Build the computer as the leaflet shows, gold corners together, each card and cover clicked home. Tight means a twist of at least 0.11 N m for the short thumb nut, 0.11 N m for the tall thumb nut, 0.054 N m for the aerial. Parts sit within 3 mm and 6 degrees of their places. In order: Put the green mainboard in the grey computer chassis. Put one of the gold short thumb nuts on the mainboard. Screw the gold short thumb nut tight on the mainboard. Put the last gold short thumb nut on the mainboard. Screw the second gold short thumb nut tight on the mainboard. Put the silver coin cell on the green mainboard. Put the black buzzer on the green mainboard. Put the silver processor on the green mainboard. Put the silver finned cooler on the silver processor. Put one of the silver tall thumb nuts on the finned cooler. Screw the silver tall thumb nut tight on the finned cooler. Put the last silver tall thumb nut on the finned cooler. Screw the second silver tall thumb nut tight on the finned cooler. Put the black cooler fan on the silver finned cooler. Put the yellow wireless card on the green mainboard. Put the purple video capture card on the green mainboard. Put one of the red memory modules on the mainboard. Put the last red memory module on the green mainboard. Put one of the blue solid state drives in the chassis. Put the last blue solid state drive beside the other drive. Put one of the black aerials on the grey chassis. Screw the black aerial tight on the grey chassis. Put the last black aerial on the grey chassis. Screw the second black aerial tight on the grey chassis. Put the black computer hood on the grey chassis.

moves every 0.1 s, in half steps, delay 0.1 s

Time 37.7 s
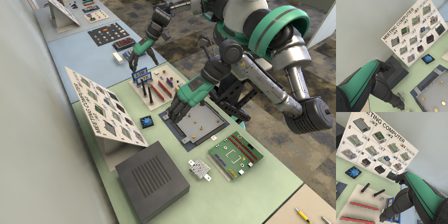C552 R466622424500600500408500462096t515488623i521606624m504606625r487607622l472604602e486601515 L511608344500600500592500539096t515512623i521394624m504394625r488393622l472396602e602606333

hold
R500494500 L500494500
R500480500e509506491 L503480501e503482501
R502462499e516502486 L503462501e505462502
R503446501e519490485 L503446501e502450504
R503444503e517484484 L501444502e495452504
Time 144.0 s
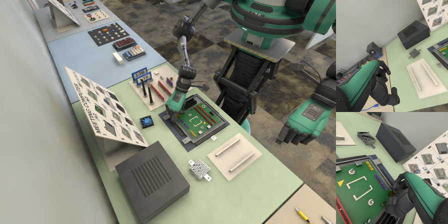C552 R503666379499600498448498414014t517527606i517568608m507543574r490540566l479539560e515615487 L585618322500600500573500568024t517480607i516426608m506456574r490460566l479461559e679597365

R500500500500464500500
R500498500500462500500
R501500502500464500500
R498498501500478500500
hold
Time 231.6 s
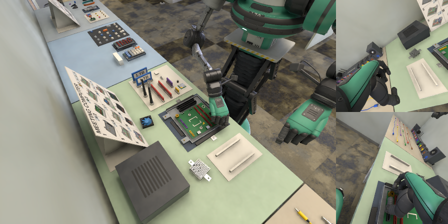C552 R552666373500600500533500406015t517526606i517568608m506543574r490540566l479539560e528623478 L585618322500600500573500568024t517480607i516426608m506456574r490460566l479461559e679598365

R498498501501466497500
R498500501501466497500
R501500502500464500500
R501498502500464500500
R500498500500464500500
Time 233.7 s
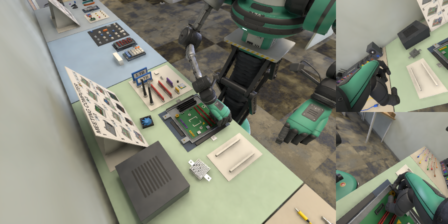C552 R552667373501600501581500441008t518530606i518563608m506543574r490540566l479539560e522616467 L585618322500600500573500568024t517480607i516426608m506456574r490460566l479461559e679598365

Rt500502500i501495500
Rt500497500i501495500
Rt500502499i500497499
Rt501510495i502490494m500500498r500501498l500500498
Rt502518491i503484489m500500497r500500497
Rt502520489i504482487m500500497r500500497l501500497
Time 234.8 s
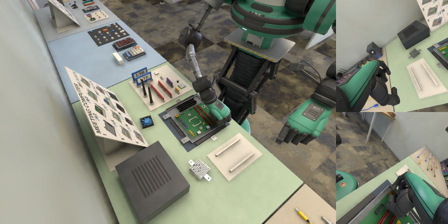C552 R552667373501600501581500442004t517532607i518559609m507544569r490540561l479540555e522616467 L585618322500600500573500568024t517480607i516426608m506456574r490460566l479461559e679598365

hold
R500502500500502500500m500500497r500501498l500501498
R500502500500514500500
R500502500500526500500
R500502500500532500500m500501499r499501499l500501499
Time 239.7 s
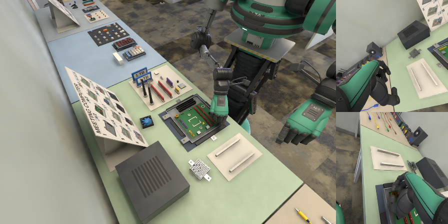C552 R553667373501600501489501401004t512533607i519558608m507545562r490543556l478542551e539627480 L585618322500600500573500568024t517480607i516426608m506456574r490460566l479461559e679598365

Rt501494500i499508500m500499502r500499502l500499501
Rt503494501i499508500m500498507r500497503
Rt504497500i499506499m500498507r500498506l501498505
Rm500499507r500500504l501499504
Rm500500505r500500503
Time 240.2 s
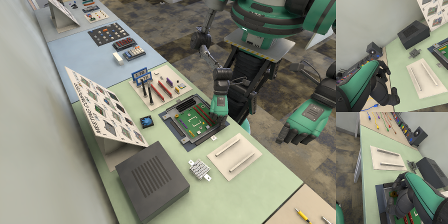C552 R553667373502600501489501401014t515526607i518567608m507543569r490541561l479540554e539627480 L585618322500600500573500568024t517480607i516426608m506456574r490460566l479461559e679598365

Rm500501504r500500502l500500502
Rt501500500r500500502
Rr500500502l500500502
Rr500500502l500500502
R500498500500496500500r500500502
R498498501500484500500
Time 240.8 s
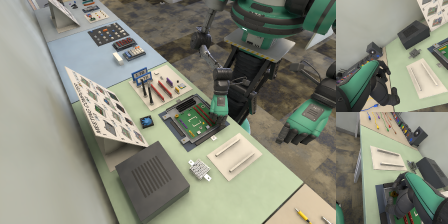C552 R553667373502600501489501401014t517526607i517568608m507544574r490541565l478539558e539627480 L585618322500600500573500568024t517480607i516426608m506456574r490460566l479461559e679598365

R497498499501472502500r500499501l501500501
R496498500500464500500
R497498499500462500500
R498500501500464500500
R498500501500464500500
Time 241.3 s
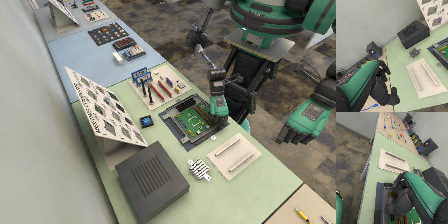C552 R552667373500600502516501401014t517526607i517568608m507544574r490540566l479539560e532625479 L585618322500600500573500568024t517480607i516426608m506456574r490460566l479461559e679598365

R500498500499464498500
R498498501499464498500
R498498501499464498500
R497498499500464500500
R499498498500462500500
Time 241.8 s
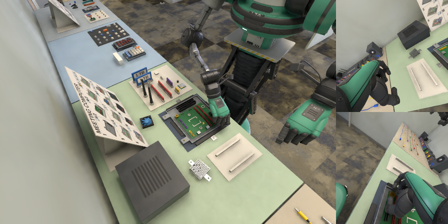C552 R552666373501600501547501412014t517526607i517568608m507544574r490540566l479539560e526621476 L585618322500600500573500568024t517480607i516426608m506456574r490460566l479461559e679598365

R500498500500462500500
R498498501499464498500
R498498501499464498500
R498500501500464500500
R500500500500466500500
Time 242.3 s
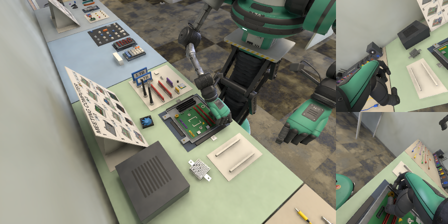C552 R552666373500600501574500432014t517526607i517568608m507544574r490540566l479539560e522617470 L585618322500600500573500568024t517480607i516426608m506456574r490460566l479461559e679598365

R500498500500480500500
hold
R500498500500500500500
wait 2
R498500501
R498504501
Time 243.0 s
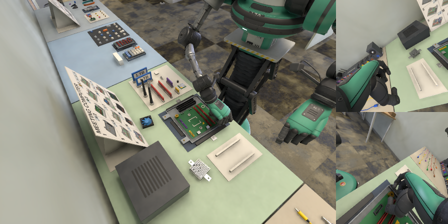C552 R552666373500600501581500442014t517526607i517568608m507544574r490540566l479539560e522615467 L585618322500600500573500568024t517480607i516426608m506456574r490460566l479461559e679598365

R498508501
R499506503500498500500
hold
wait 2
Rt500505499i500495500
hold
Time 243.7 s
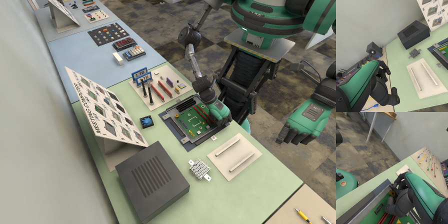C552 R551667373500600501582500442014t517526607i517568608m507544574r490540566l479539560e522615467 L585618322500600500573500568024t517480607i516426608m506456574r490460566l479461559e679598365

Rt500504500i500495500
Ri501495500
Rt500501500i500495500
Rt501502500i501495500
Rt500503500i500501500
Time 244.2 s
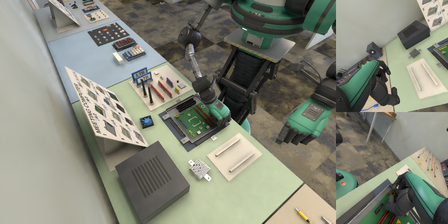C552 R551667373500600501582500442006t517531606i518560608m507544574r490540566l479539560e522615467 L585618322500600500573500568024t517480607i516426608m506456574r490460566l479461559e679598365

Rt501502499i501497498
Rt501510495i502489494m500500498r500501498l500500498
Rt502517490i503482489m500500497r500500497
R500500500t502519489i504480488m500500497r500500497l500500497
Rt502517491i503483490m500500497r500500497
Rm500500497r500500497l501501498
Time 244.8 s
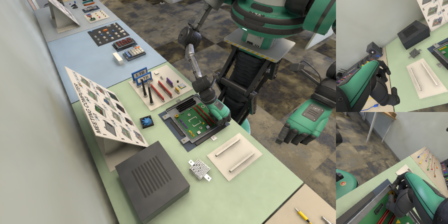C552 R551667373500600501582500442004t518532607i519559608m507544571r490540563l479540557e522615467 L585618322500600500573500568024t517480607i516426608m506456574r490460566l479461559e679598365

Rt502519489i504482488m500500497r500500497l501501498
Rt502517490i503483490m500500497r500500497l500501498
Rt502519489i504482488m500500497l500500498
Rt502521487i504480486m500500497r500501497l500500498
R500502500500506500500t502521487m500500497l500500498
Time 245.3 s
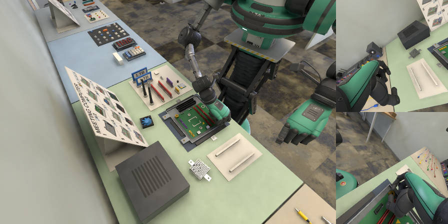C552 R551667373500600501582500442004t518532607i519559608m507544566r490540559l479540554e522615467 L585618322500600500573500568024t517480607i516426608m506456574r490460566l479461559e679598365

R500500500500518500500l500501498
R500500500500526500500i504480487m500501498r499501499
R500500500500530500500t503519488i504481488r499501499l500501499
R500500500500530500500t503516490i503484490l500501499
R497500499500530500500t505518489i504482489r500501499
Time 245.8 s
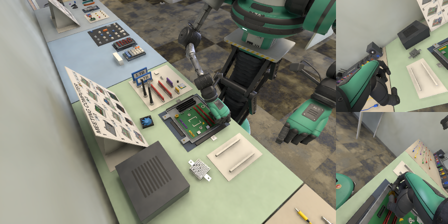C552 R552667373500600501570501428004t515533607i518559609m507545563r490542557l478542551e522617471 L585618322500600500573500568024t517480607i516426608m506456574r490460566l479461559e679598365

R497500497500530500500t505520487i504481487
R497500497500530500500t506521487i504480486r500501499
R497500497500530500500i504480486
R497500499500530500500r500501500
R497500499500524500500
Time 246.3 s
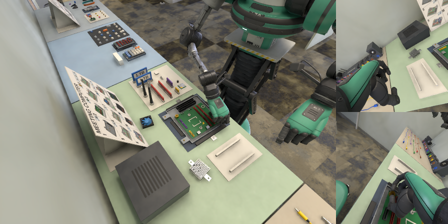C552 R552667373501600501549501413004t513533607i519559609m507545563r490543555l478542551e524619475 L586618323500600500573500568024t517480607i516426608m506456574r490460566l479461559e679598365

hold
hold
Rt509521486
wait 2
R497500497500512500500
R497500497500522500500
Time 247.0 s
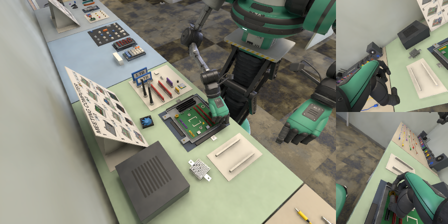C552 R552667374501600501542501409004t512533607i520559609m507545563r490543556l478542551e525621477 L586618323500600500573500568024t517480607i516426608m506456574r490460566l479461559e679598365

R497500497500526500500t510521486
R497500497500526500500
R497500497500526500500
R497500497501524502500
R495500498501518502500
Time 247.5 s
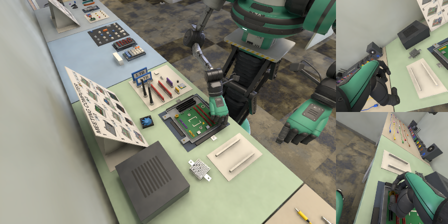C552 R552667373501600501521500402004t512533607i520559609m507545563r490543556l478542551e529623479 L586618323500600500573500568024t517480607i516426608m506456574r490460566l479461559e679598365

R495500498500508500500t511521486i503480487
hold
hold
Rt508520487i504480486
R496500500
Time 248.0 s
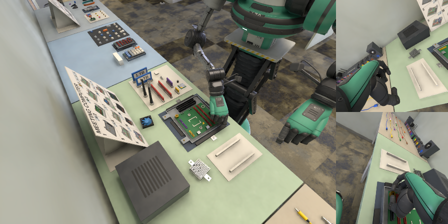C552 R552667373501600501516501401004t512533607i519559609m507545563r490543556l478542551e530624479 L586618323500600500573500568024t517480607i516426608m506456574r490460566l479461559e679598365

hold
R496500500
R497500499
R497500499500500500500
R498500501
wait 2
Rt504511494i502489493
Rt500501500i500499500
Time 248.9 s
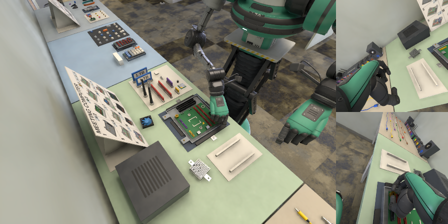C552 R552667373501600501517501401004t511533607i518559609m507545563r490543556l478542551e531624480 L585618322500600500573500568024t517480607i516426608m506456574r490460566l479461559e679598365

Rt500499500i500501500
Rt500498500i500502500
Rt500497500i500503500
R500500500t500496500i500503500
Rt502493501i499507499m500499505r500499502l500499501
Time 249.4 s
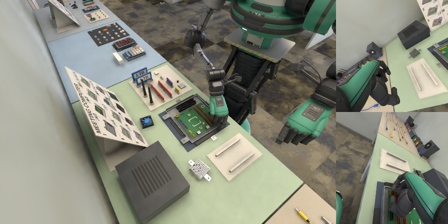C552 R552667374501600501516501401007t511531607i518561609m507545563r490543556l478542551e531624480 L585618322500600500573500568024t517480607i516426608m506456574r490460566l479461559e679598365

Rt504496500m500499506r500498506l501497503
Rt505498499m500500506r500498504l501498506
Rm500500506r500497504l500499504
Rt502500499m500499505r500498504l500500502
Rt501500500i500499500m500499504l500500502
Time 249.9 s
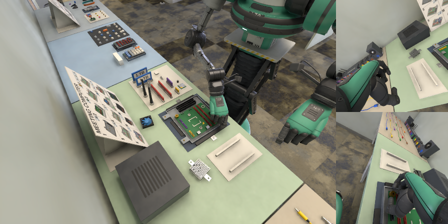C552 R552667374501600501516501401015t516526606i517568608m507544570r490541561l479540556e531624480 L585618322500600500573500568024t517480607i516426608m506456574r490460566l479461559e679598365

Rt501500500
Rr500500502
Rr500501501l500500502
R500492500r500501501
R500476500r500501501
R500466500l501499501
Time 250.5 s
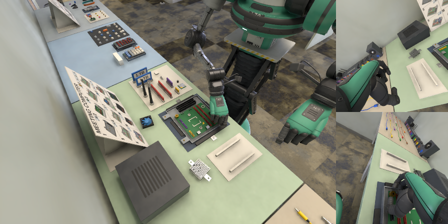C552 R552666373501600501516501401014t517526606i517567608m507543574r490540565l478540559e531624479 L585618322500600500573500568024t517480607i516426608m506456574r490460566l479461559e679598365

R500464500
R500474500
R500486500
hold
hold
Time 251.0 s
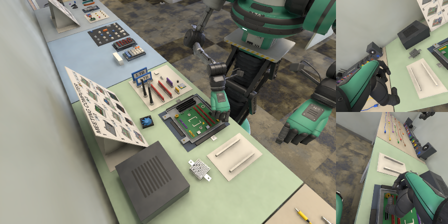C552 R552659373501600501516501401014t517526606i517567608m507543574r490540566l479539560e529623478 L585618322500600500573500568024t517480607i516426608m506456574r490460566l479461559e679598365

hold
Rt501500502i500501502
Rt501494509i498509510
Rt500481516i497523516
Rt499469515i498530513
Rt500469507i500524505
Rt498481501i501515499
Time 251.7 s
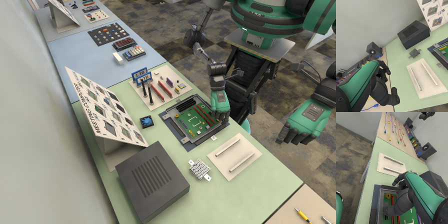C552 R552659373501600501516501401044t517508623i514591625m507543574r490540566l479539560e529623478 L585618322500600500573500568024t517480607i516426608m506456574r490460566l479461559e679598365

Rt498491499
hold
hold
R498476501t500509501i500495501
R495454504t500515502i500489502
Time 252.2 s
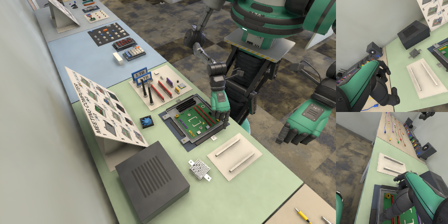C552 R552659373501600501516501401071t515488623i515606624m507543574r490540566l479539560e529623478 L585618322500600500573500568024t517480607i516426608m506456574r490460566l479461559e679598365

R482444519499508503500t500516501i500489501
R466452540498516501500t500513500i500488500
R449472561498524501500t500511500i500488500
R437492573498530501500t499513500i500487500
R433502579498532501500t500514500i500487500
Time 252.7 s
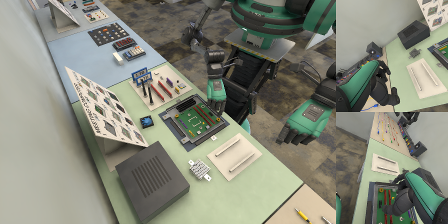C552 R546648381500600499506499400042t515508624i515588625m507543574r490540566l479539560e526622485 L585618322500600500573500568024t517480607i516426608m506456574r490460566l479461559e679598365

R433502579498532501500i500488500
R432502577499530503500t500509500i500488500
R434504577499530503500t500508500i500488500
R432504577499532503500t500499500i500498500
R432502577498532501500t501509498i502490498m500500499r500500499l500500499
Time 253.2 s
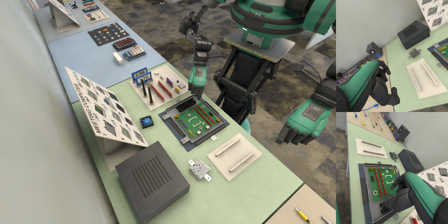C552 R528649401498600497478497403016t515525625i515569625m507543574r490540566l479539560e524619509 L585618322500600500573500568024t517480607i516426608m506456574r490460566l479461559e679598365

R432502577498532501500t500501500i500497500m499500500r499500500l500501500
R434502577498532501500t500504500i500497500
R434504577499532503500t500504499i500497499
R432504577499530503500t502520494i503481494m500500498r500500498l500500498
R432502577499530503500t500502500i500498500m500500501r501500500l500499500
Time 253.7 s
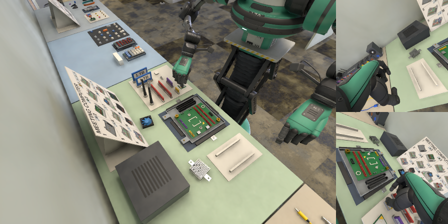C552 R510649421496600495451494413008t515530624i516563625m506543574r489540566l479540560e524608530 L585618322500600500573500568024t517480607i516426608m506456574r490460566l479461559e679598365

R433502579498532501500t501510497i501491497m500500499r501500498l500500498
R433504579498532501500t499491503i498510503m500500502r500500501l500500501
R434504577499532503500
R434502577499532503500
R437504573499530503500i499504501
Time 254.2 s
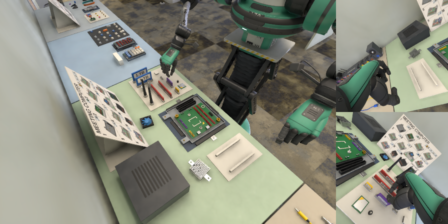C552 R493650442494600494429492430002t516534624i516559625m506543574r490540565l478539559e528594546 L585618322500600500573500568024t517480607i516426608m506456574r490460566l479461559e679598365

R450516558499524503500l501500500
R464526541499518503500e524506509
R480536523
R493536508
R498524501
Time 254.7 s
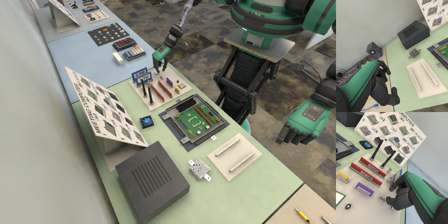C552 R481655455491599494417490445007t515531624i515563626m506543575r490540566l479539560e535593550 L585618323500600500573500568024t517480607i516426608m506456574r490460566l479461559e679598365

hold
hold
hold
hold
R500512500
R502524499
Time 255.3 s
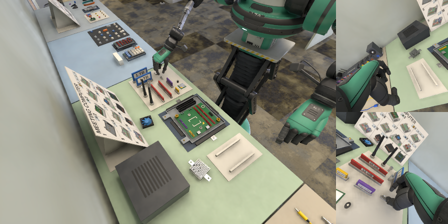C552 R481658455491599494417490445007t515531624i515563626m506543575r490540566l479539560e535594550 L585618322500600500573500568024t517480607i516426608m506456574r490460566l479461559e679598365

R500528500
R502526499
R500522500
R500520500
R500512500
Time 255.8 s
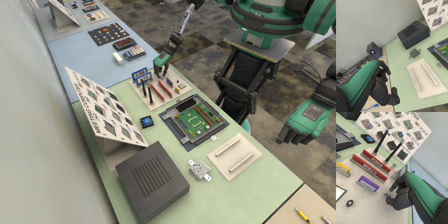C552 R481664455491599495417490445007t515531624i515563626m506543575r490540566l479539560e537598548 L585618322500600500573500568024t517480607i516426608m506456574r490460566l479461559e679598365

hold
hold
Rt500503500i501497500
Rt500506500i501495500
Ri501495500
Rt499505500i500495500
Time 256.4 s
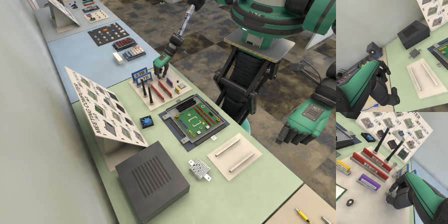C552 R481666455491599494417490445002t515534625i516559626m506543575r490540566l479539560e537599548 L585618322500600500573500568024t517480607i516426608m506456574r490460566l479461559e679598365

Rt499505500i500495500
Rt500505500i500494500
Rt500505500i500495500
Rt501504498i501495498m500500499
Rt501510496i502489496m500500497r500500498l500500498
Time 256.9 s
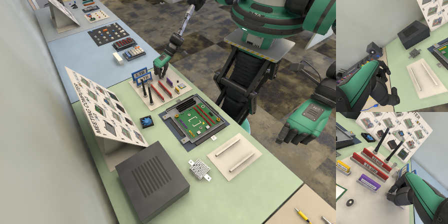C552 R481666455491599494417490445000t515539625i516554626m506543575r490540566l479539560e537599548 L585618322500600500573500568024t517480607i516426608m506456574r490460566l479461559e679598365

Rt502517493i503484493r500500497
Rt502518493i503484493m500500497l501500497
Rt501513495i502488495
Rt500504499i500496499m500500501r500500501l500500501
Rt500499500i499501500
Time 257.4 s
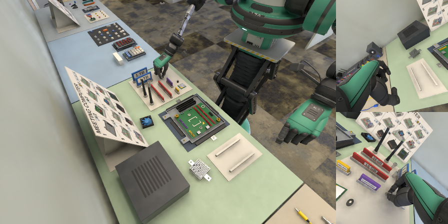C552 R481666455491599495417490445000t515540624i517553625m506543571r490540563l479539557e537599548 L585618322500600500573500568024t517480607i516426608m506456574r490460566l479461559e679598365

Rt500498500i500501500
Rt500498500i500502500
Rt500498500i500502500
Rt500495500i499506500
Rt500493500i499508500m500500501r500500501l500500501
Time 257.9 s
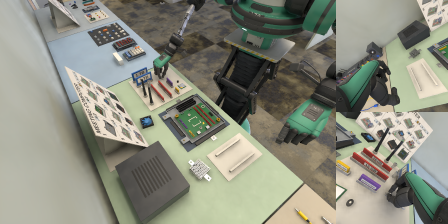C552 R481666455491599494417490445000t515537624i516556626m506543573r490540564l478539558e537599548 L585618322500600500573500568024t517480607i516426608m506456574r490460566l479461559e679598365

hold
Rm500500501r500500501
Rr500500501
hold
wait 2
R500484500
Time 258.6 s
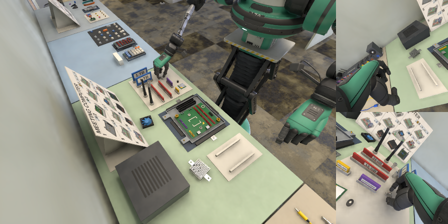C552 R481666455491599494417490445008t515530624i515563626m506544574r490540566l478539559e537599548 L585618322500600500573500568024t517480607i516426608m506456574r490460566l479461559e679598365

R500470500
R500464500502500499500
R500468500
R499478498
hold
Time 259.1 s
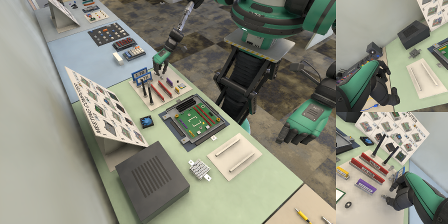C552 R481659455491600495417490445008t515530624i515563626m506544574r490540566l478539559e536596549 L585618322500600500573500568024t517480607i516426608m506456574r490460566l479461559e679598365

hold
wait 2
R500484500e493488503
R500472500e492482506
R500480500
R498498501497500499500
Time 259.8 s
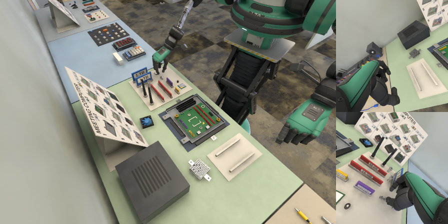C552 R481656455492600495417490445008t515530624i515563626m506544574r490540566l478539559e535593550 L585618322500600500573500568024t517480607i516426608m506456574r490460566l479461559e679598365

R498516501
R498524501
R500518500
hold
hold
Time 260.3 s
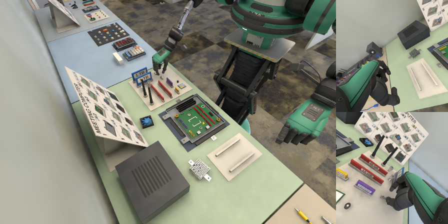C552 R480659455492599494417490445008t515530624i515563626m506544574r490540566l478539559e535594550 L585618322500600500573500568024t517480607i516426608m506456574r490460566l479461559e679597365

hold
hold
R500516500
R501532502503502501500
R501536502
R500530500
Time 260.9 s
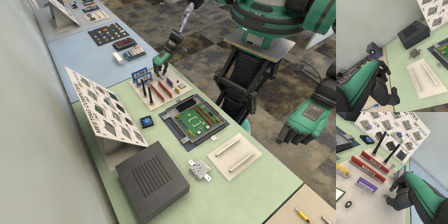C552 R481663455492600495417490446008t515530624i515563626m506544574r490540566l478539559e536596549 L585618322500600500573500568024t517480607i516426608m506456574r490460566l479461559e679597365

R500518500
hold
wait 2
Rt500506500i500494500
hold
Ri501493500
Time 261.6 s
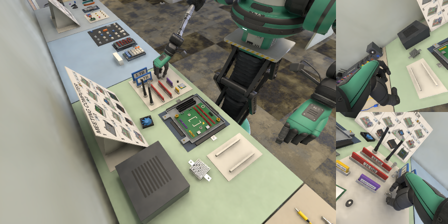C552 R481666455491600495417490446006t515531624i515562626m506544574r490540566l478539559e537599548 L585618322500600500573500568024t517480607i516426608m506456574r490460566l479461559e679597365

Rt500505500i501493500
Rt500504500i501494500
Rt500505500
Rt500502499i500496499
Rt501508497i501491497m500500499r500500499l501500499
